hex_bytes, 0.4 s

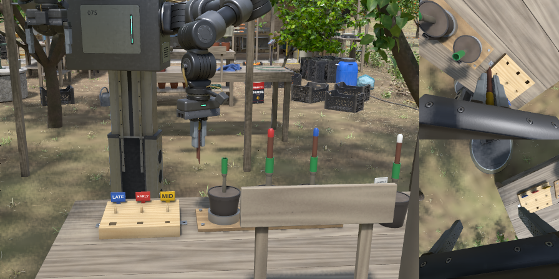R -494 101 1440, 0 100 0, 99 0 -13, 110. L -30 334 1208, -1 100 -2, -82 -1 -57, 11. Base. Camera 588, 0 26 97, 100 0 0

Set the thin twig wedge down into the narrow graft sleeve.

8008008008008008000008535D46C381B7E6BD0ED6800800800
